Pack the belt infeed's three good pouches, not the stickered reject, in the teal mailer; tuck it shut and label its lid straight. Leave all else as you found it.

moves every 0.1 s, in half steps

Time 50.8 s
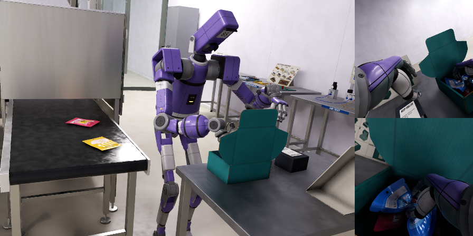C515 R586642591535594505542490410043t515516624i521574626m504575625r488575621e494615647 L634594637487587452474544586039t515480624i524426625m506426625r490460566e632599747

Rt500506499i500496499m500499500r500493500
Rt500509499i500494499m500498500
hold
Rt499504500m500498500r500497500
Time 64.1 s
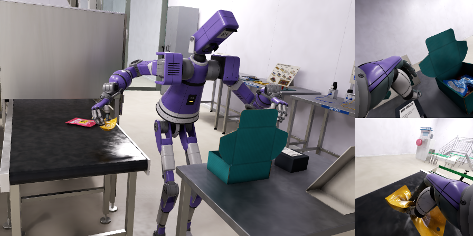C515 R414623651526590465437488423011t516522625i521546624m504548626r487547622e444560752 L633595637487587452474544586039t515480624i524426625m506426625r490460566e632600747

hold
hold
hold
hold
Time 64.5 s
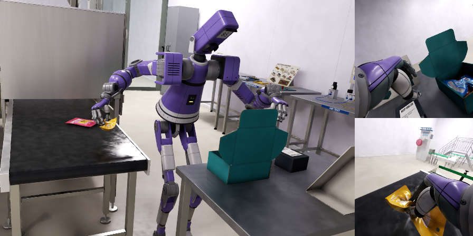C515 R414623651526590465437488423011t516522625i521546624m504548626r487547622e444560752 L634594637487587452474544586039t515480624i524426625m506426625r490460566e633600747

hold
hold
R506492472500498506500
R510486442502494513500t500507499i500498500m500497499
R516480414502492518500t500512498i499496499m500496498
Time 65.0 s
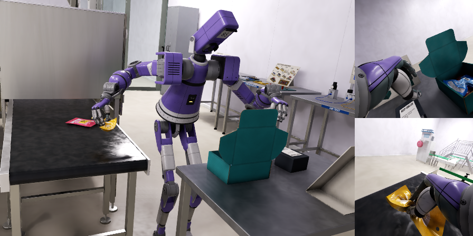C515 R415622647523591465439486422011t515522625i521546624m504548626r487547622e441563749 L634594637487587452474544586039t515480624i524426625m506426625r490460566e632600747

R520476401501492522500i499495498
R524472396498492523500
R529472396498490523500
R533474397498488523500
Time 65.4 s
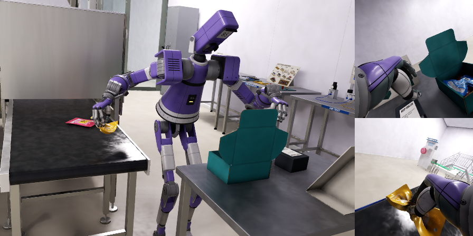C515 R419616623510594466448476418005t516525624i520543623m504547626r487547621e432578735 L634594637487587452474544586039t515480624i524426625m506426625r490460566e633600747

R541474398498488523500
R550478403498488518500
R559478406496488518500
R569482414497486516500
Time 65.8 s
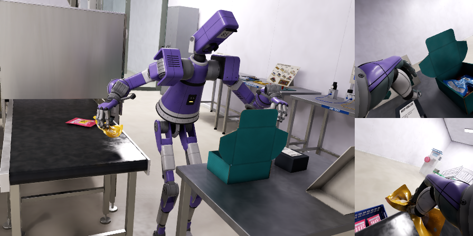C515 R428612604500594466459469414005t516525624i520542623m504547625r487547621e424586713 L633594637487587452474544586039t515480624i524426625m506426625r490460566e633600747

R577484421496484511500
R584488432495484509500
R592490437495482507500
R597492448497482503500e493492413
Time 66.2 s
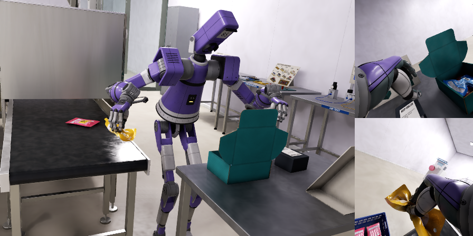C515 R447608586496592462474462411005t516525624i520542623m504547625r487547621e421589692 L633594637487587452474544586039t515480624i524426625m506426625r490460566e633600747

R598494457497484501500e496486416
R602494464498484499500e500486417
R604496471499482497500
R607498479499482496500
